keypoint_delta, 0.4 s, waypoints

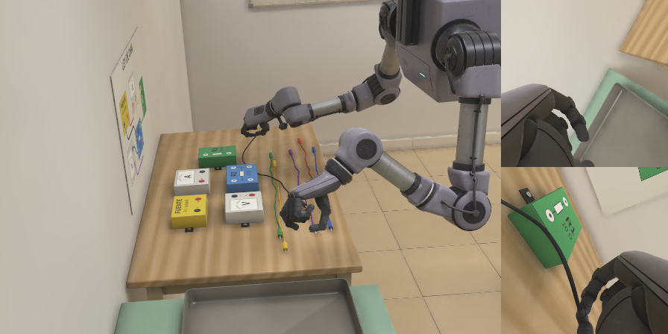R -37 860 2104, -10 85 51, -99 -13 3, 0, tips 14 36 108, 22 56 110, 5 43 65, -12 41 58, -27 38 53. L 73 711 1174, -15 90 -41, 99 12 -10, 10, tips 16 -29 108, 22 -64 110, 5 -44 74, -11 -40 66, -27 -38 60. Base. Camera 918, -2 42 91, 100 6 0

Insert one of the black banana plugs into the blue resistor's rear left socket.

R450459442521531405520535404t503516492i499485491m500501498r500501498l500502498 L500500500504501499495499500t500500499i500501500m500500500r500500500l500500500 B500500500
